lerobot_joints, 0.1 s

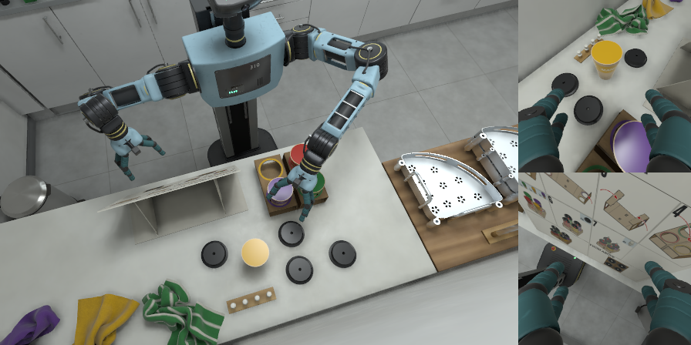R joints 135 113 -92 131 106 -115 90, 287 -404 230, 24 12 -96, 42 -91 -1, 103, tips 19 -60 131, 19 60 132, -19 60 131, -19 -60 131. L joints 113 28 -111 92 -71 37 -87, 572 -29 183, 37 -58 -73, -84 -55 1, 104, tips 19 60 131, 19 -60 132, -19 -60 131, -19 60 131. Torso joints 657. Base. Camera 823 -209 1087, -39 14 -91, 36 93 -2
{"right_j1.pos": 135.0, "right_j2.pos": 112.5, "right_j3.pos": -91.8, "right_j4.pos": 131.2, "right_j5.pos": 106.5, "right_j6.pos": -114.9, "right_j7.pos": 90.5, "right_grip.pos": 93, "right_thumb_x.pos": 18.7, "right_thumb_y.pos": -59.9, "right_thumb_z.pos": 131.3, "right_index_x.pos": 18.6, "right_index_y.pos": 59.7, "right_index_z.pos": 131.5, "right_middle_x.pos": -18.6, "right_middle_y.pos": 60.2, "right_middle_z.pos": 130.9, "right_ring_x.pos": -18.6, "right_ring_y.pos": -59.5, "right_ring_z.pos": 131.1, "left_j1.pos": 112.8, "left_j2.pos": 28.4, "left_j3.pos": -110.5, "left_j4.pos": 92.1, "left_j5.pos": -71.3, "left_j6.pos": 37.1, "left_j7.pos": -87.5, "left_grip.pos": 93, "left_thumb_x.pos": 18.7, "left_thumb_y.pos": 60.2, "left_thumb_z.pos": 131.2, "left_index_x.pos": 18.6, "left_index_y.pos": -59.9, "left_index_z.pos": 131.6, "left_middle_x.pos": -18.6, "left_middle_y.pos": -60.1, "left_middle_z.pos": 131.4, "left_ring_x.pos": -18.6, "left_ring_y.pos": 59.8, "left_ring_z.pos": 131.1, "t1.pos": 657.0, "forward.pos": 0.0, "left.pos": 0.0, "turn_left.pos": 0.0}

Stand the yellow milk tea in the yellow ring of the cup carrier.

{"right_j1.pos": 135.0, "right_j2.pos": 112.6, "right_j3.pos": -91.9, "right_j4.pos": 131.2, "right_j5.pos": 106.5, "right_j6.pos": -114.8, "right_j7.pos": 90.4, "right_grip.pos": 93, "right_thumb_x.pos": 18.6, "right_thumb_y.pos": -60.1, "right_thumb_z.pos": 131.3, "right_index_x.pos": 18.6, "right_index_y.pos": 60.0, "right_index_z.pos": 131.4, "right_middle_x.pos": -18.6, "right_middle_y.pos": 60.0, "right_middle_z.pos": 130.9, "right_ring_x.pos": -18.6, "right_ring_y.pos": -59.3, "right_ring_z.pos": 131.2, "left_j1.pos": 106.5, "left_j2.pos": 11.8, "left_j3.pos": -107.8, "left_j4.pos": 71.9, "left_j5.pos": -70.4, "left_j6.pos": 34.0, "left_j7.pos": -89.5, "left_grip.pos": 93, "left_thumb_x.pos": 18.7, "left_thumb_y.pos": 60.4, "left_thumb_z.pos": 131.2, "left_index_x.pos": 18.6, "left_index_y.pos": -60.2, "left_index_z.pos": 131.5, "left_middle_x.pos": -18.6, "left_middle_y.pos": -59.5, "left_middle_z.pos": 132.0, "left_ring_x.pos": -18.6, "left_ring_y.pos": 59.8, "left_ring_z.pos": 131.1, "t1.pos": 657.4, "forward.pos": 0.0, "left.pos": 0.2, "turn_left.pos": 0.0}
